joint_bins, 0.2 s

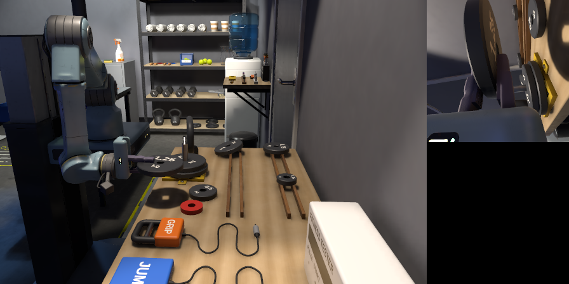R joints 76 57 -2 122 67 110 56, 337 -395 86, 100 0 -2, -2 0 -100, 16. Torso joints 511. Base. Camera 561 -1204 424, -7 95 -31, 100 7 -1

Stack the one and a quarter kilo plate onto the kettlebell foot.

116 112 130 145 142 126 128 2 128 128 128 128
